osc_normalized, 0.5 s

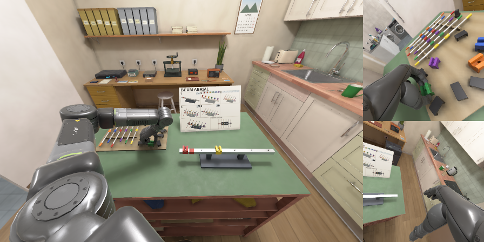R 444 -130 520, 0 0 -100, 100 0 0, 96, tips 15 -12 123, 21 106 124, 4 106 125, -13 107 122, -28 104 102. L 338 500 36, 0 0 -100, 54 -84 0, 28, tips 15 -24 125, 24 -66 126, 6 -66 126, -10 -40 66, -21 -39 60. Base. Head 38 36. Camera 75 56 554, 62 50 -61, 62 -79 -2

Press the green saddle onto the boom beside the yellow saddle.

[0.000, 0.000, 0.000, 0.000, 0.000, 0.000, -1.00, 0.000, 0.000, 0.000, 0.000, 0.000, 0.000, 0.000, 0.000, 0.000, 0.000, 0.000, 0.000, 0.000, 0.000, 0.000, 0.000, 0.000, 0.000, 0.000, 0.000, 0.000, 0.79, 0.007, -0.092, -0.029, -0.003, 0.043, -0.010, 0.002, 0.049, -0.011, 0.001, 0.000, -0.034, 0.004, -0.007, -0.033, 0.000, 0.000, 0.000, 0.000, 0.000]
